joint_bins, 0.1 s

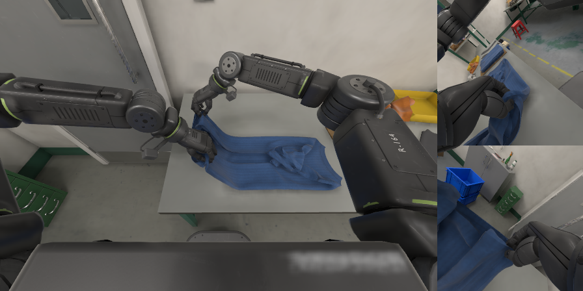R joints 90 18 -91 77 113 -57 -38, 539 57 325, 0 2 -100, 0 100 2, 0, tips 11 38 102, 18 47 106, 3 54 105, -10 45 102, -23 45 92. L joints 110 48 -112 133 102 -41 -12, 345 52 325, 0 2 -100, 0 100 2, 0, tips 14 -48 98, 17 -61 105, 4 -59 105, -11 -56 102, -24 -57 92. Torso joints 683. Base. Head 0 54. Camera 127 1 705, 58 0 -82, 0 -100 0

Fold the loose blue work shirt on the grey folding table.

129 135 132 131 131 124 126 0 128 128 128 128 128 128 128 128 128 128 128 128 128 128 128 130 119 132 125 130 126 135 0 128 128 128 128 128 128 128 128 128 128 128 128 128 128 128 128 128 128 128 128 128
